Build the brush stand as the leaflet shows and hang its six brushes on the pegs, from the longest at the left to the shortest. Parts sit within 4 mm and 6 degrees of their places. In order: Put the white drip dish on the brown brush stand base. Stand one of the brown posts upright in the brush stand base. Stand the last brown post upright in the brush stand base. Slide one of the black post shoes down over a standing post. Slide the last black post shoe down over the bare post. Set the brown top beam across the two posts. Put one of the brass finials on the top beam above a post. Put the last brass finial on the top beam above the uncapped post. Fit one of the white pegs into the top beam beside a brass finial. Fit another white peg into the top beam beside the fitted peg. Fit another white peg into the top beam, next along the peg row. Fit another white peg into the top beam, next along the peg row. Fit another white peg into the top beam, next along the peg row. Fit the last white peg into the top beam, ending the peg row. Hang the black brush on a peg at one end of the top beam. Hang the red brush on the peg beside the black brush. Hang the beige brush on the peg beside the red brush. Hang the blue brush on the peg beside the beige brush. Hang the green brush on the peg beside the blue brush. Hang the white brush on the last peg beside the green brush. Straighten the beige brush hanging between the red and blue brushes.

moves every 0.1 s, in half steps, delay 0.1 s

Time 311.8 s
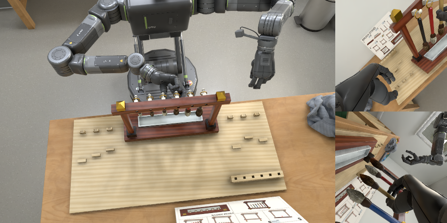C566 R505720355529502404596504529007t516538623i522560625m504560624r490540566l478539560e391717402 L581722380500600501506499600024t515473625i524434626m506434625r490460566l479461559e620704466

hold
R499500502
hold
hold
hold
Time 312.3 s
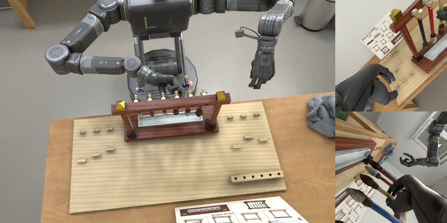C566 R505720355534503406594504534007t516538623i522560625m504560624r490540566l478539560e389716404 L581722380500600501506499600024t515473625i524434626m506434625r490460566l479461559e620704466

R497500501t500506498i500497499m500497499
Rt500501500i500499500m500499500
Rt500499500i500501500m500501500
R499496502t500498500i500502500m500502500
Rt500498500i500503500m500503500
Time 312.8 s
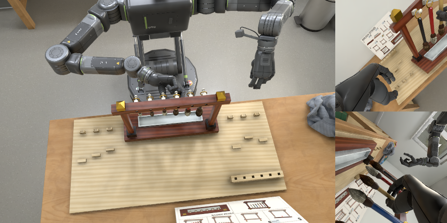C566 R505720355534503406594504534009t516537624i522561625m504561624r490540566l478539560e389717404 L581722380500600501506499600024t515473625i524434626m506434625r490460566l479461559e620704466

R501498504t500497500i500503500m500503500
R497498509t500495500i500503500m500503500
R494498517t500494500i501502500m501502500
R489496526t500495501m502502501
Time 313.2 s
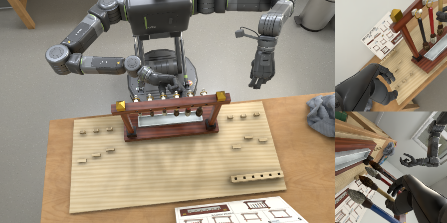C566 R505720356534503406594504534017t515533624i522565625m504564624r490540566l478539560e389717404 L581722380500600501506499600024t515473625i524434626m506434625r490460566l479461559e620704466

R487496538t500496501i501501500
R484496547504500501500
R484494554512500502500m500501500
R486492561525500502500m500501500
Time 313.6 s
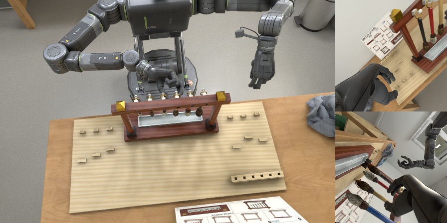C566 R503720363534504406594504534023t515528624i523566625m506566625r490540566l478539560e387717405 L581722380500600501506499600024t515473625i524434626m506434625r490460566l479461559e620704466

R487492565537500504500
R489492564547500505500e494428517
R491490560551500506500e497422520
R495490553553502505500e500424519
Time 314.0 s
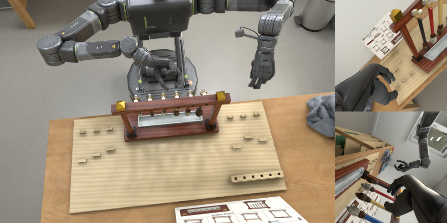C566 R501720375534528410594497534023t515528624i523566625m506566625r490540566l478539560e384707408 L581722380500600501506499600024t515473625i524434626m506434625r490460566l479461559e620704466

R495490547549500506500
R497494533539500504500
R497492522527500503500
R497498514515500501500
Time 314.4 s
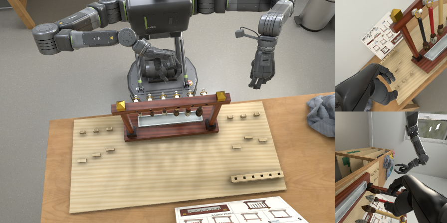C566 R500719383532554422594491532023t515528624i523566625m506566625r490540566l478539560e384695412 L581722380500600501506499600024t515473625i524434626m506434625r490460566l479461559e620704466

R497498508506500500500
hold
hold
hold
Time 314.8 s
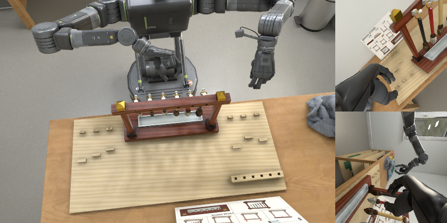C566 R500720384532557425594489532023t515528624i523566625m506566625r490540566l478539560e385693412 L581722380500600501506499600024t515473625i524434626m506434625r490460566l479461559e620704466

hold
hold
R497498501
hold
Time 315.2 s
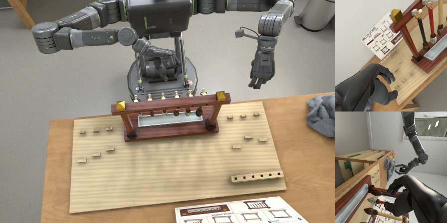C566 R500719384532557425594489532023t515528624i523566625m506566625r490540566l478539560e385693412 L581722380500600501506499600024t515473625i524434626m506434625r490460566l479461559e620704466

hold
hold
hold
hold
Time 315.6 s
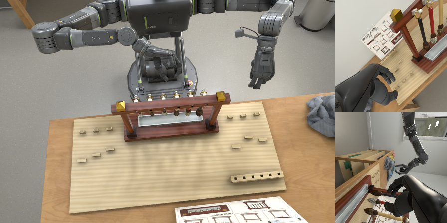C566 R500720384532557425594489532023t515528624i523566625m506566625r490540566l478539560e385693412 L581722380500600501506499600024t515473625i524434626m506434625r490460566l479461559e620704466

done
